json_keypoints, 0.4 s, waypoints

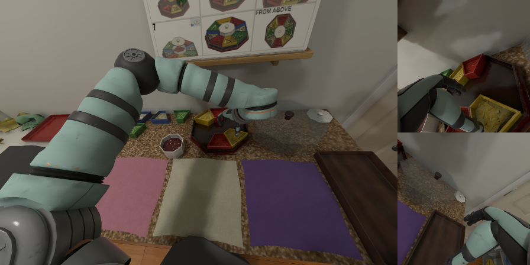R 480 -271 975, 0 0 -100, 100 0 0, 81, tips 13 -10 103, 18 89 104, 3 89 105. L 555 116 878, 1 0 -100, -47 -88 -1, 64, tips 12 -3 106, 18 -78 107, 3 -81 105. Base. Head 26 36. Camera 200 36 1263, 57 36 -74, 42 -90 -11
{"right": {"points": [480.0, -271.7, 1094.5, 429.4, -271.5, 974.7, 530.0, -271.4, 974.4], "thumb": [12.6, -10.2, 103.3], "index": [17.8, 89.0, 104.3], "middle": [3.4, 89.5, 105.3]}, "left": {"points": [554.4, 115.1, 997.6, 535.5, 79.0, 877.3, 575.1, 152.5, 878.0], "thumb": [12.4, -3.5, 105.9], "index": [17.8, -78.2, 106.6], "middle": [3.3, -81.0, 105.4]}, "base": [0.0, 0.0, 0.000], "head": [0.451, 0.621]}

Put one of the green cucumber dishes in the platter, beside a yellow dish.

{"right": {"points": [479.7, -270.0, 1095.1, 429.3, -270.0, 975.1, 529.9, -270.0, 975.0]}, "left": {"points": [548.5, 277.4, 1001.5, 524.3, 246.1, 879.1, 598.2, 301.5, 885.3], "thumb": [12.4, 3.5, 104.9], "index": [17.8, -82.2, 105.6], "middle": [3.3, -82.0, 105.4]}}
